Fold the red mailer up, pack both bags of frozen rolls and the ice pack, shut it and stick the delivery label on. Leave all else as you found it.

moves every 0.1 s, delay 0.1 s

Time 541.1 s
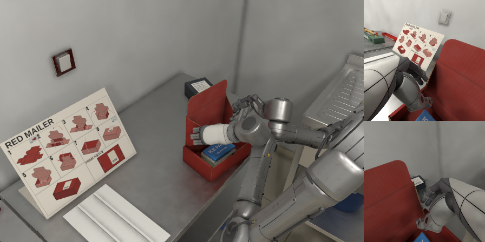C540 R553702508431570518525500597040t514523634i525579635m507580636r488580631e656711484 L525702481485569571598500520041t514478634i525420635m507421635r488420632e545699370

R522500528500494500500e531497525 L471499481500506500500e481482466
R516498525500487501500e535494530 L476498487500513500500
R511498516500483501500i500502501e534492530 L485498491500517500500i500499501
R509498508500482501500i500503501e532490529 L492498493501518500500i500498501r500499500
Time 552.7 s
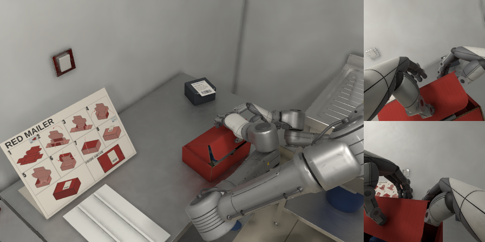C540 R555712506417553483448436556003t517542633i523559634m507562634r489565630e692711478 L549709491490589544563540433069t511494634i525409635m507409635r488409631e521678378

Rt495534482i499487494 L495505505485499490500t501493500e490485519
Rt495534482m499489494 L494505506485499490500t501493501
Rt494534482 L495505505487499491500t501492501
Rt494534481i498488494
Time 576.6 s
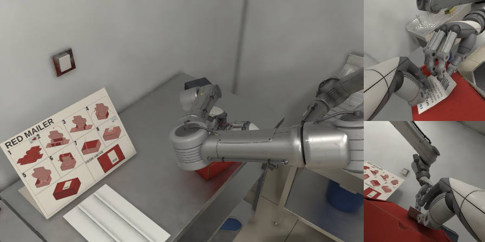C540 R548718491423552537458415532020t515531634i525567635m506567635r488567631e655690529 L539723503507600493424501435005t518457632i524438634m507433633r489432631e510649408

Lt499505502i500497501
Rt500501500 Lt499505502
Lt499504501i500498500
Rt500502500 Lt499504501m500499502
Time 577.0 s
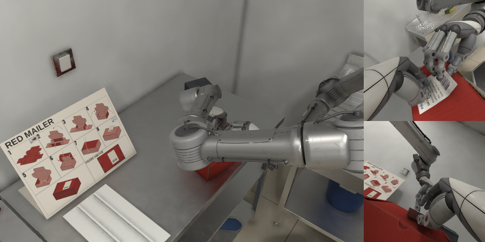C540 R548718491423552537458415532021t515530634i525568635m506567635r488568632e655690529 L539723503507600493424501435010t517460633i524435635m507434633r489432631e510649408

R501500499
R503500497 Lt499504501i500499501
R504500494t500501500
R506499493t500502500
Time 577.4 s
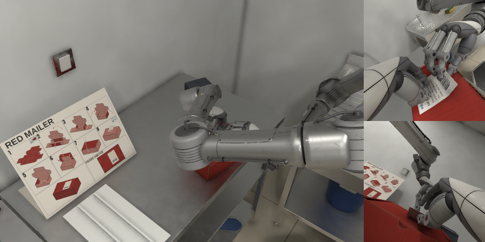C540 R549718491423552537458415532020t515531634i525568635m506567635r488568632e656690529 L539723503507600493424501435012t517462633i524434635m507434634r489432631e510649408

R507498491
R508498490t501504499 Lm500498501
R508497489t501504499
R507498490t501504499 Lt500502500i500498500
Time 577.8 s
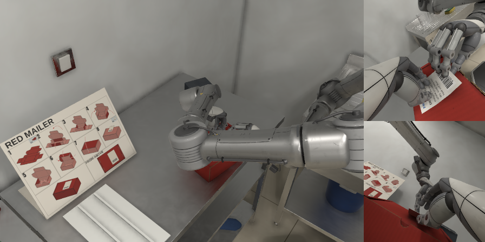C540 R551718489423552537458415532021t515531635i525568635m506567635r488568632e657691527 L539723502507599493424501435013t516464634i524434635m507435634r489431631e510649408

R507499491
R505499493
Lt499502501
Lt500499500i500502500m500498502
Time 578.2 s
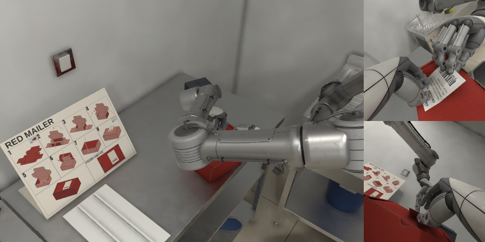C540 R552718486423552537458415532018t516533635i525568635m506567635r488568632e658692526 L539723502507599493424500435014t516463633i524433635m507435633r489432631e510649408

Lt500498500
Lt500499500
R502498497t500501499 L500506498t499500500
R502498497 L500508498t499501500i500499500
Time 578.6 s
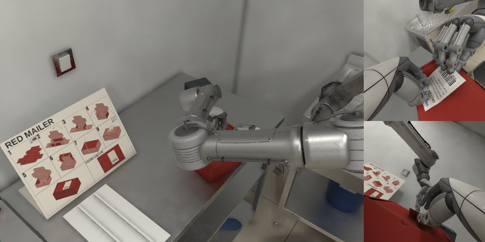C540 R553718486423552537458415532018t516533634i525568635m506567635r488568632e658692526 L539723502507600493424500435012t516463633i524434635m507435633r489432631e510649408

R502499498t500499500
R502499497 Lt499502501m500497502
R502499497 Li500499500
R502499497
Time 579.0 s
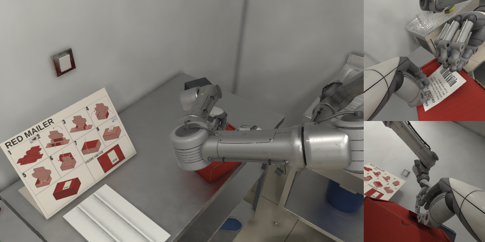C540 R554718485423552537458415532018t516534634i525568635m506567635r488568632e658693526 L539723502506600493424500435013t516463633i524434635m507435633r489432631e510649408

R503500497
R503500496
R503499496
R503499497
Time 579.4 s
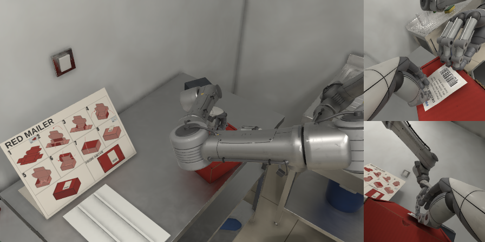C540 R555718483423552537458415532018t516534634i525568635m506567635r488568632e659693525 L539723502506600493424500435013t516463633i524433635m507435633r489432631e510649408

hold
Lt499503501
R500500500
hold
Li500499500
hold
R499500500
Re496497502
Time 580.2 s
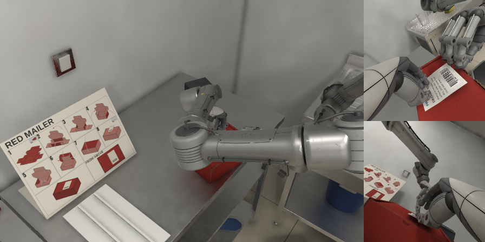C540 R556718483423552537458415532018t516534634i525568635m506567635r488568632e659694525 L539723502506600493424500435013t516463633i524432635m507435633r489432631e510649408

Lt499502500i500501500
hold
R500500500 L500508498t499501500m500498502
Lt500499500i500502500
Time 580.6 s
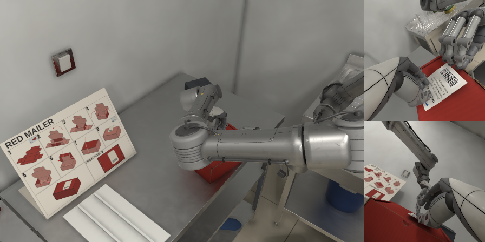C540 R556718482423552537458415532018t516534634i525568635m506567635r488568632e658693525 L539723502506600493424500435013t516463633i524433635m507435633r489432631e510649408

R506494505t500499500i500501500m500502500r500501500 L499506498t500496500i500503500m500499502
R516482513501499500500 L499502498
R522478520502499500500t499496500i500503500m500504500r500504500 L500501498t500498500
R522483524503499500500i500503500 Lt499501500i500499500m500499501
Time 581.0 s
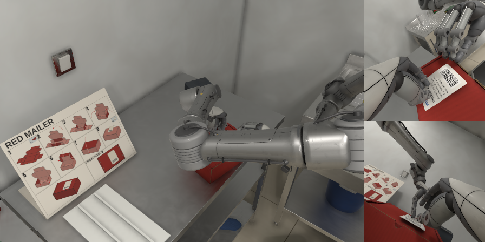C540 R560713486423552536458415531020t516533634i525569635m506569635r488569632e661691528 L538723502507600493424500435009t517460633i524436635m507435634r489431631e510649408

R520489525503499501500t499496500i500504500m500503500r500504500e520479523 L500501498t499507501i500496500m500496502
R518491525503499501500i500503500m500503500r500503500e519477522 Lt499506501
R516492526503499501500t500497500i500503500m500503500r500503500e519476521 L503501496m500495503
R515493529502499500500t499497500i500504500m500503500r500503500e519475520 L508501492m499494503
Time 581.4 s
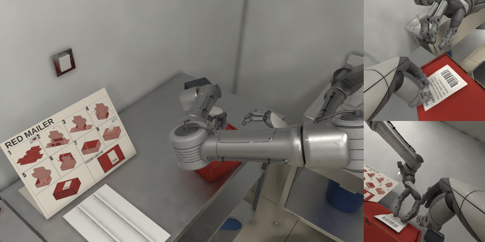C540 R568708498422550537458414527029t515528634i525573635m507574635r488574632e671682538 L538723502507599493424500435016t516466634i524432635m507434634r489431631e510649408

R514493531502499500500t499497500m500503500r500503500e519474520 L512501488t500502501
R513492532502499501500t499496500i500504500m500504500r500504500e518473518 L514501487m500494503e497499494
R513492533502499501500e517472516 L515501488t500499500m501494503
R512493533503499500500t499495500i500504500m500504500r500504500e517471515 L514502488t500499499
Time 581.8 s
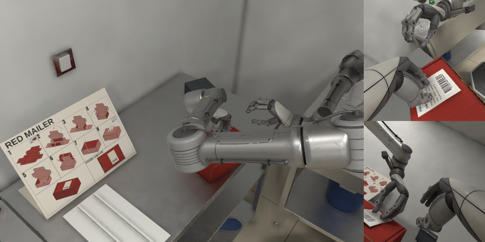C540 R573706510421549537458413524036t514525634i525577635m507577635r488578632e679671547 L542723499507600493424500434020t515468635i524432635m506433635r489431631e509648405

R512493533t500497500m500502500e516472513 L511502489
R512493533502500500500t499496500i500504500m500504500r500504500
R509494525i500503500
R504496512
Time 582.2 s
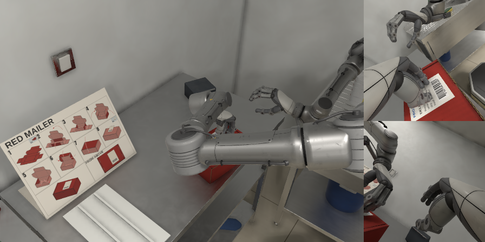C540 R579702526420547537457412521046t514520634i525582635m507582635r488583632e688658552 L546723496507600493425500434019t516467634i524432635m506431635r489431631e508648403

Rt500499500m500501500
hold
Lm501496502
hold
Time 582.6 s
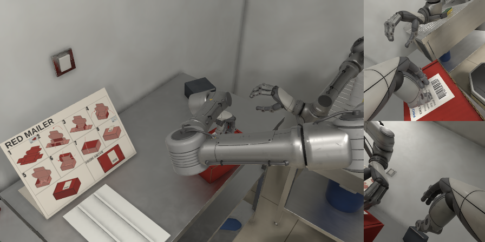C540 R579702528420547538457412521049t513518634i525583635m507584635r488584632e689656553 L546723496507600493425500434019t516467634i524432635m506431635r489431631e508648403

hold
R501499497
hold
hold
hold
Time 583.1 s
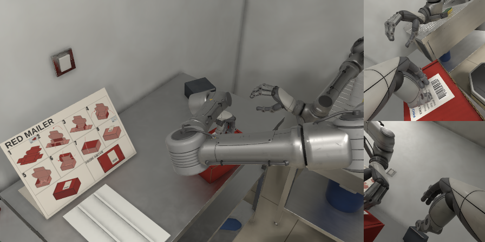C540 R579702528420547538457412521049t513518634i525583635m507584635r488584632e689656553 L546723496507600493425500434019t516467634i524432635m507431635r489431631e508648403

L507502491
L513502484
L513502480
L508502481
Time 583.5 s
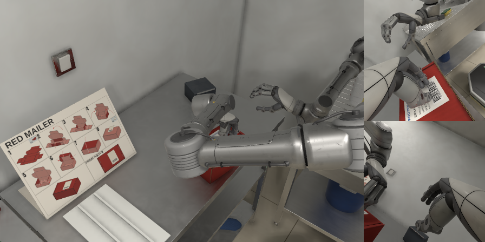C540 R579702528420547538457412521049t513518634i525583635m507584635r488584632e689656553 L550723493507600493424500434019t516467634i524432635m507431636r489431631e507648400

L498502485m500497501
L489503492
L484503502m499501500
L483503510m499503500
